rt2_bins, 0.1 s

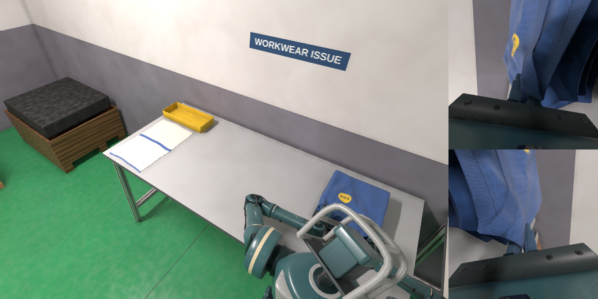R 503 -128 883, 95 -2 -32, 32 0 95, 7. L 505 88 881, 95 1 -31, -31 0 -95, 9. Base. Camera -408 62 1923, 61 44 -66, 58 -81 0

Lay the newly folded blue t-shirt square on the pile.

0 127 128 129 128 127 128 198 127 128 129 128 128 128 199 128 128 128
